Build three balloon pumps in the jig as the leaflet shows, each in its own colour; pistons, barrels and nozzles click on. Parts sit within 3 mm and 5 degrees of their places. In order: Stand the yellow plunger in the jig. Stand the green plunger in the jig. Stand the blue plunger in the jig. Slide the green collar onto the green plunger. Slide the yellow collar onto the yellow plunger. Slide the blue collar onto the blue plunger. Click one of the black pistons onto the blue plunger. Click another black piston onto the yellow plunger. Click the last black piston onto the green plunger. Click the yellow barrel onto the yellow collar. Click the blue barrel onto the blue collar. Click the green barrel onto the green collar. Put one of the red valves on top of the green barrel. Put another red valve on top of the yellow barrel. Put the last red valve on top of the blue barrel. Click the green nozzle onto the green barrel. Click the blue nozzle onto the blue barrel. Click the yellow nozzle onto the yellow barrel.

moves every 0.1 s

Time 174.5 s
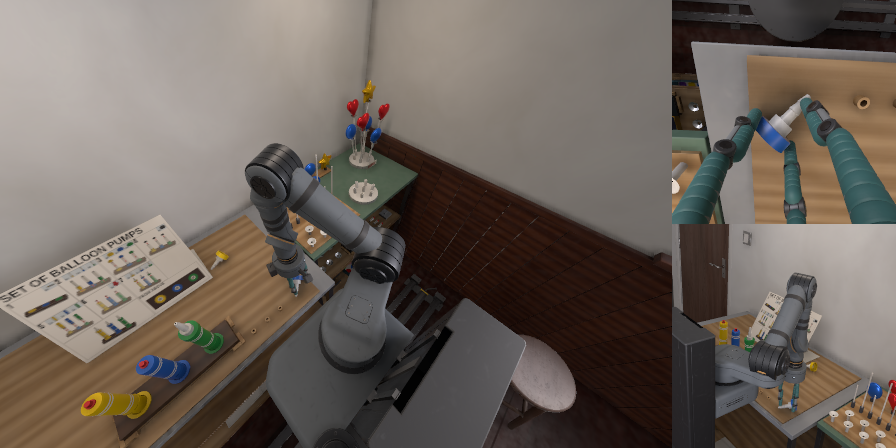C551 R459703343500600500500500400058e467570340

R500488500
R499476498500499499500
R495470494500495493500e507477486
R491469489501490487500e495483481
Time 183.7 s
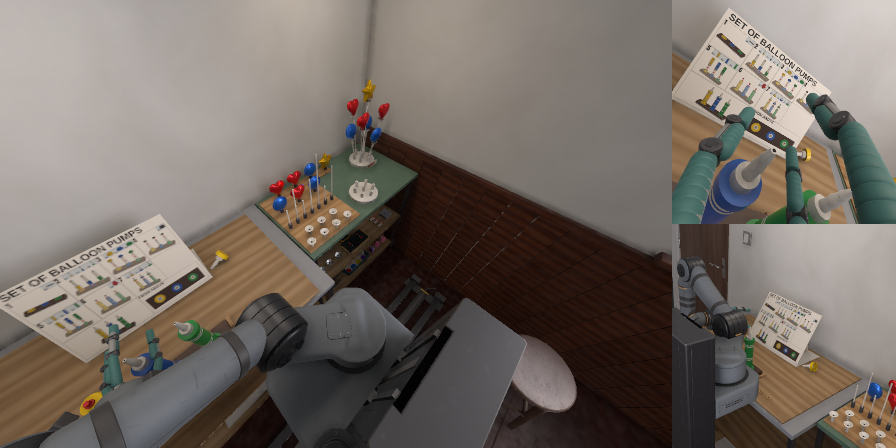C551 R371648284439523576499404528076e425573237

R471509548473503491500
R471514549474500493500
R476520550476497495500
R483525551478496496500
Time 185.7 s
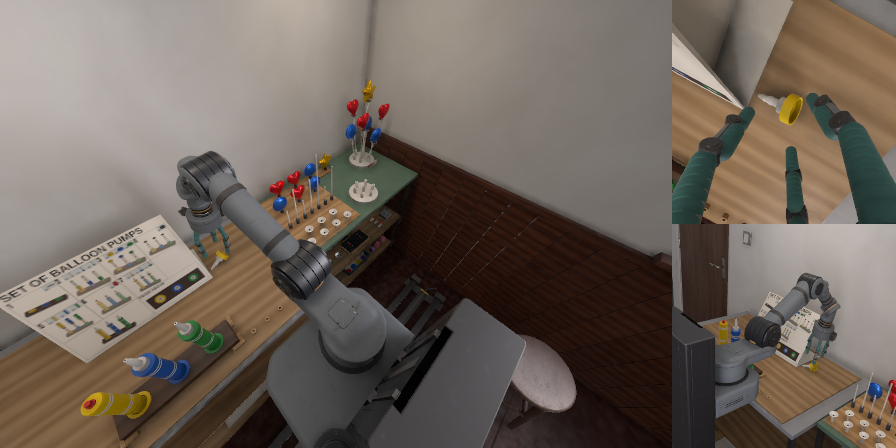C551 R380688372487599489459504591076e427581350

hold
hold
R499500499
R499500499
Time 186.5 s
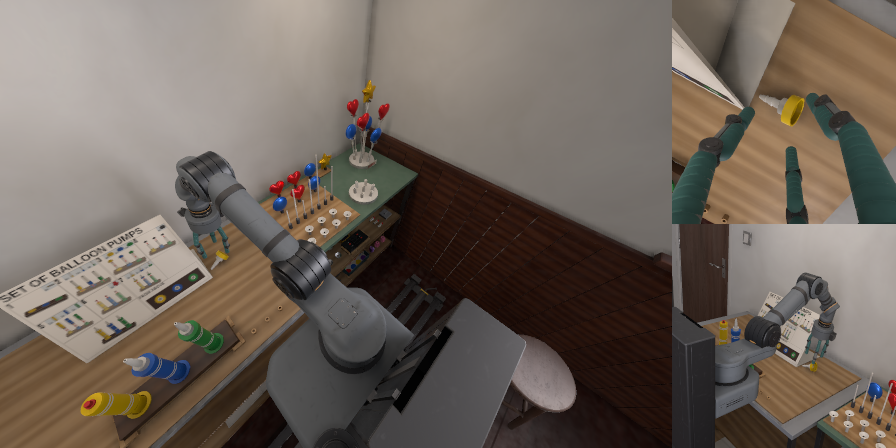C551 R379688372487599489458504591076e427581350

R499512498501499500500
R498523496501498500500
R497529495
R497528498
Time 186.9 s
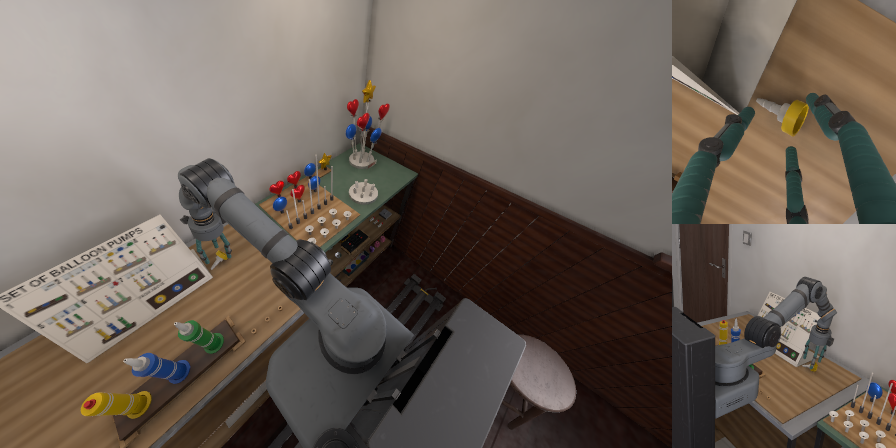C551 R378698370487599490457504590076e424585350

R497523498
R498515499
R499507499
hold
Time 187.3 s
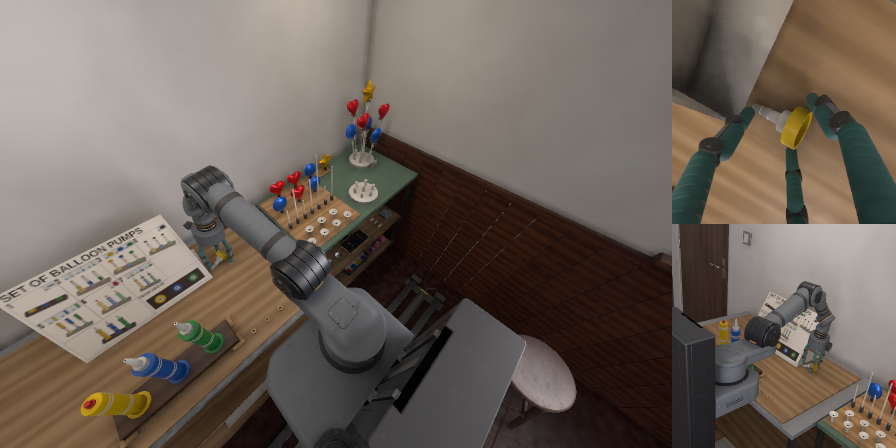C551 R378704370487599490457504590076e422591351

R500500500
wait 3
R501500501
hold
hold
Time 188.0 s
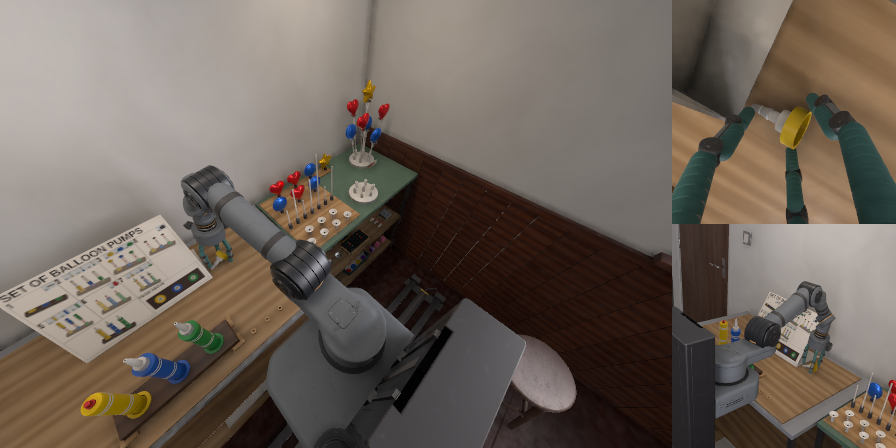C551 R378704370487599490457503590076e422591351

hold
R500500500500500500460
R500500500500500500460
R500500500500500500460
R500500500500500500460
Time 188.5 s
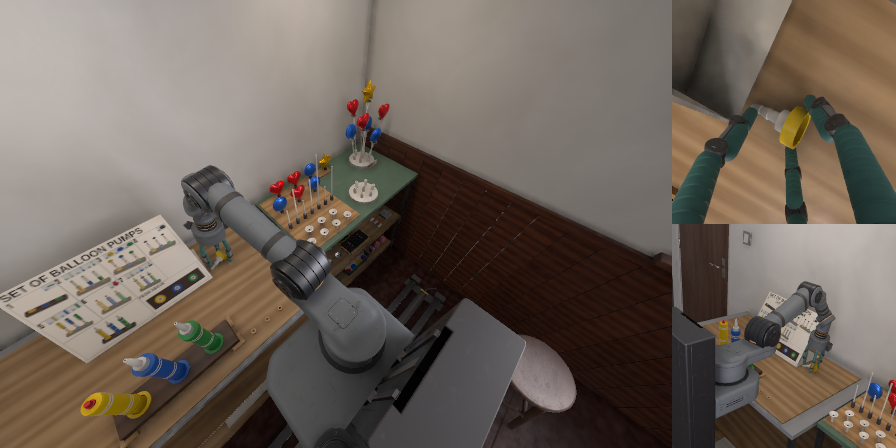C551 R378704370487599490457503590065e422591351

R500500500500500500460
R500500500500500500460
R500500500500500500490
R500500500500500500490
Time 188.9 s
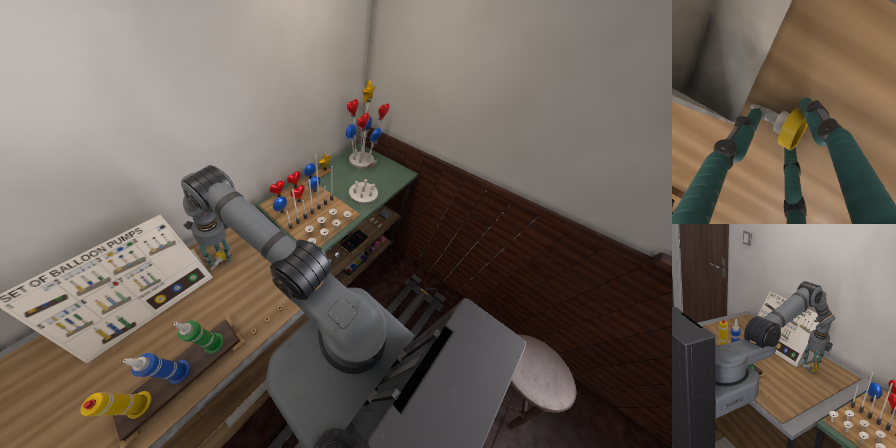C551 R378704370487599490457503590057e422591351

R500500500500500500490
hold
hold
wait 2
R502487501
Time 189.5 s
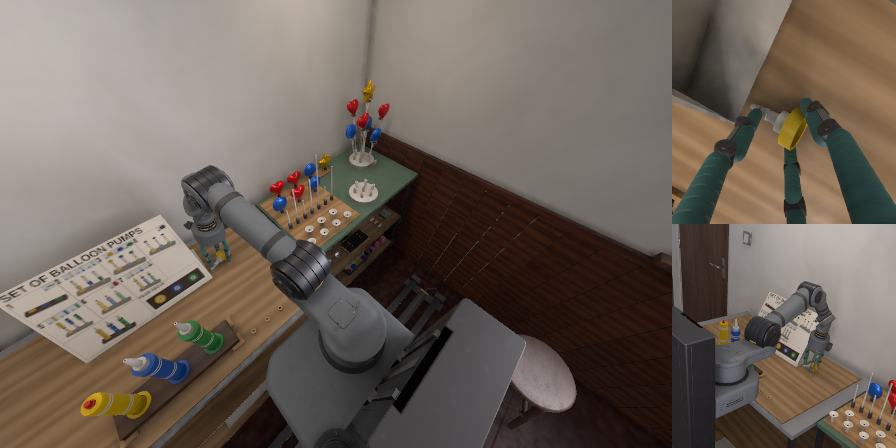C551 R378703370487599490457504590057e422591351

R504473500500501501500
R503464492498503504500
R499462480495505508500
R487465465492508512500
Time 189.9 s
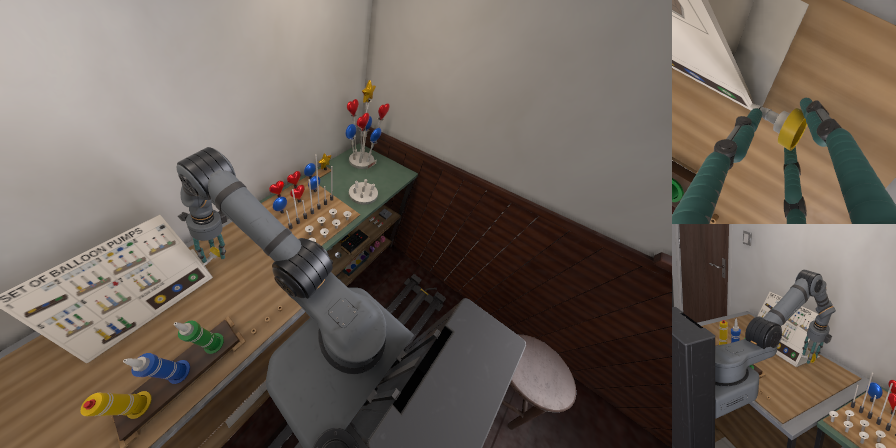C551 R378688364477597488462503593057e428577348

R477469454490512515500
R471474451490514515500
R470477453490514515500
R470480456491514514500
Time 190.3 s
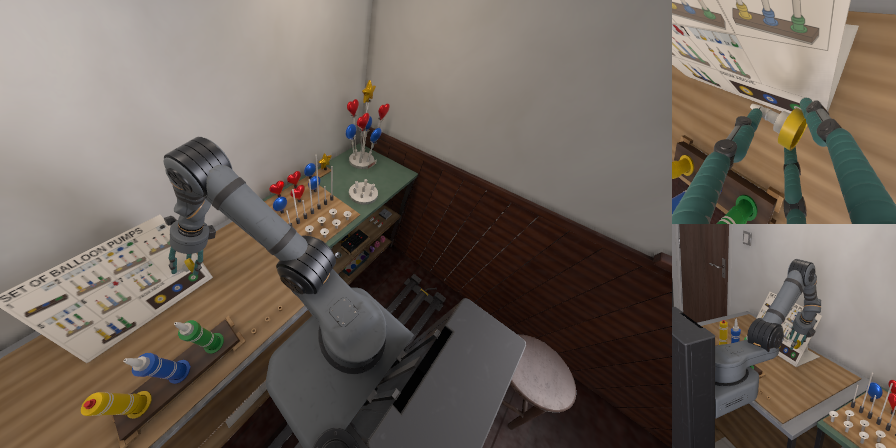C551 R365677344453587483481509598057e432567340

R472482460492514512500
R473482460493513511500
R473482460495512510500
R473482462496512510500
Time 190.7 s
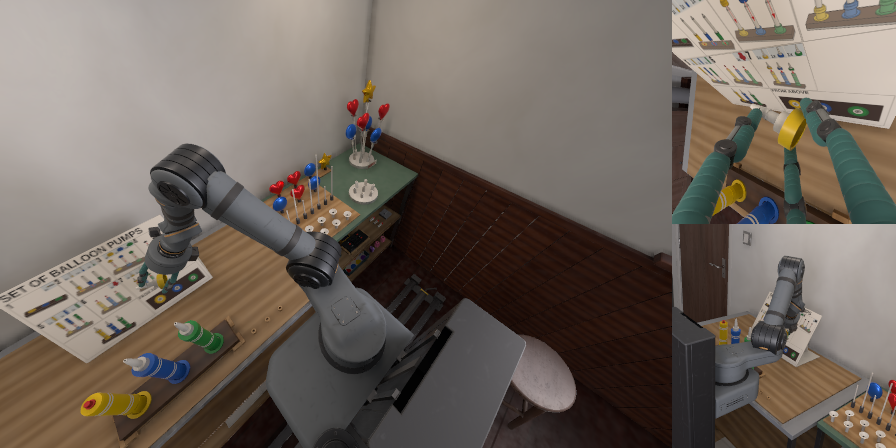C551 R352669327437577487499515599057e433564330

R474483464496512509500
R477484466497511508500e499501472
R478484467498510508500e492497469
R477484465499511509500e484494462
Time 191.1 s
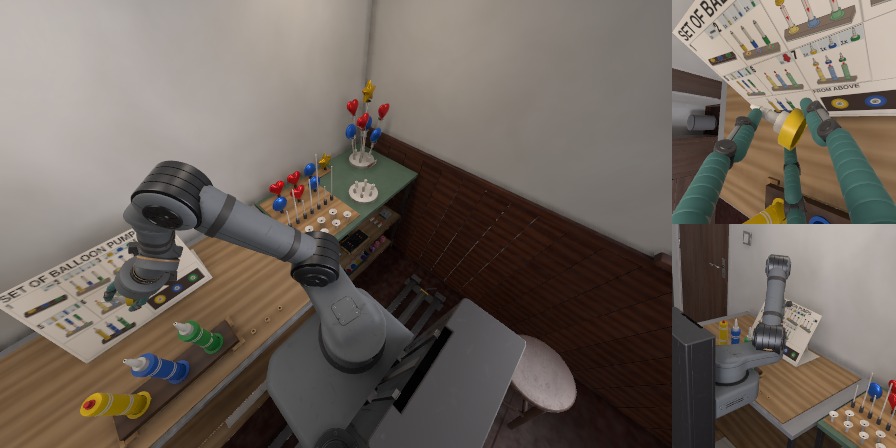C551 R342661312426567496512520597057e432564317

R476484465500514510500e477491452
R476483464501516510500e475493444
R478482459503520513500e475498429
R482482454505523517500e472509413
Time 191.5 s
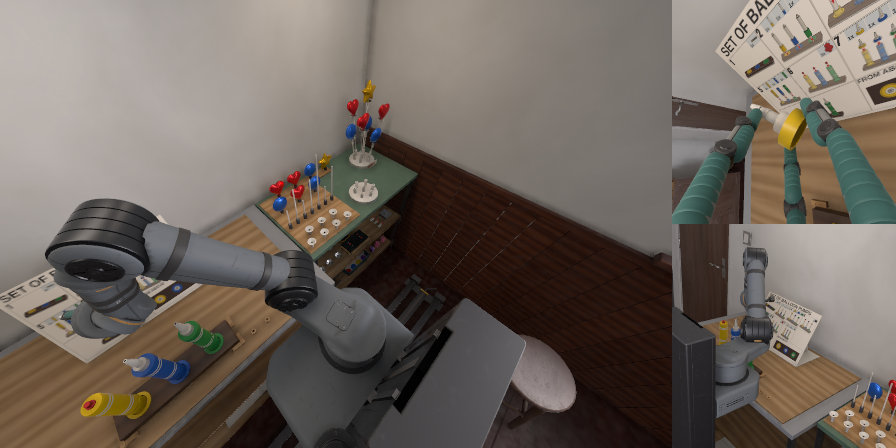C551 R332654295417553516532522592057e423562293

R491484452507525520500
R500486452508524523500
R512488454509522526500
R522490455510518528500
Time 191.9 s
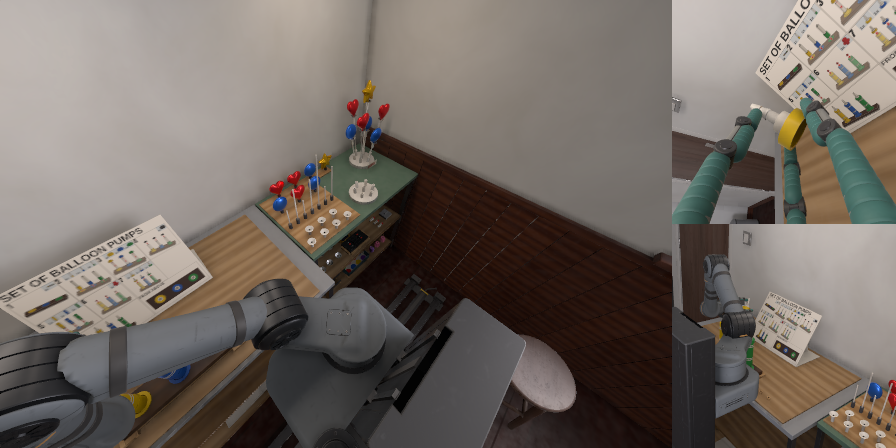C551 R334648275415520549552526581057e415574255

R531493456511514530500
R537496460511512531500
R541501464511510532500
R541506468511508532500
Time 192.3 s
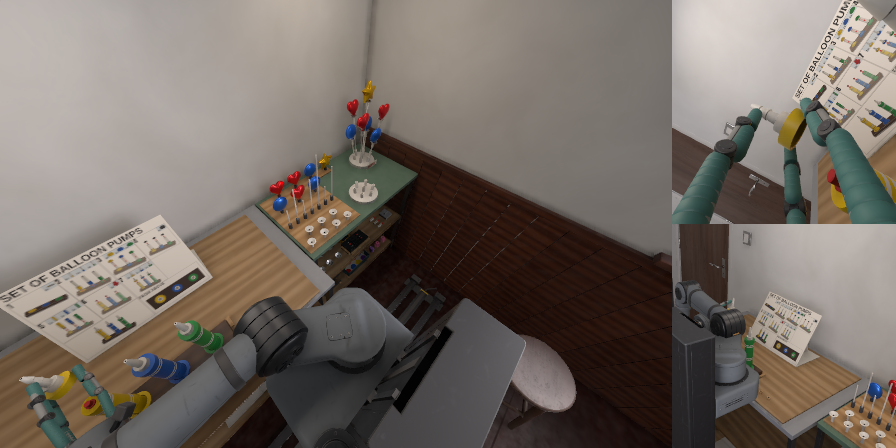C551 R350647258426474562552537577057e416604226

R534512474509506527500
R525515481507505520500
R514511491504502511500
hold
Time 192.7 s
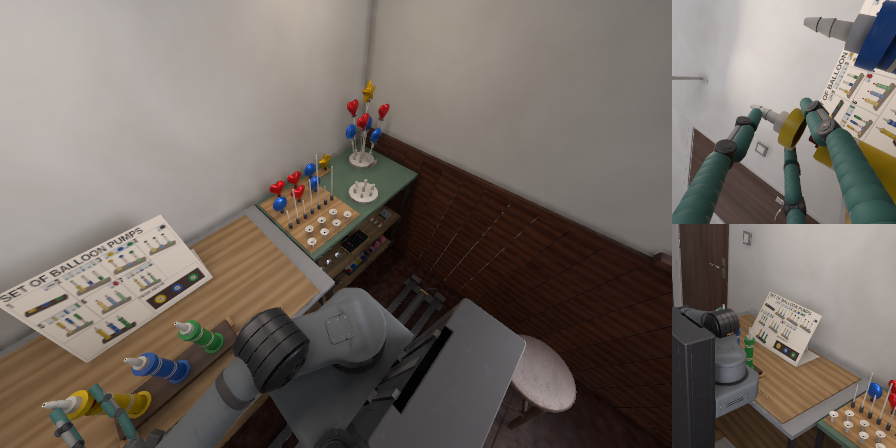C551 R359652251438452562547541578057e421632221

hold
R500500500
hold
R500507500
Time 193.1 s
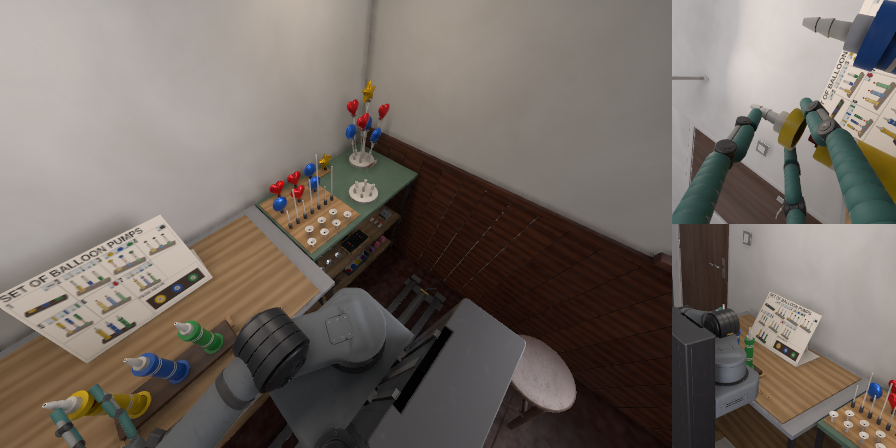C551 R359652251438452562546541578057e421632221

R501515502
R500518502499499500500
R500515500
R500513500
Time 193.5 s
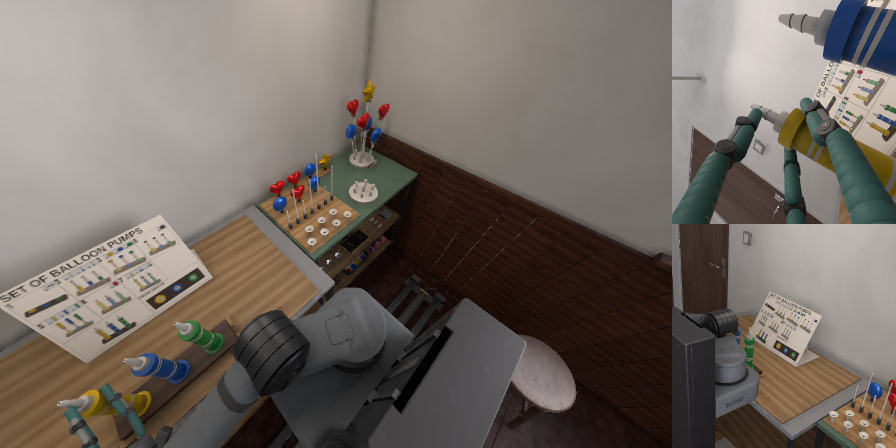C551 R360659251437453562546542578057e422639222

R500512500
R500514501
R500517501
R500514501
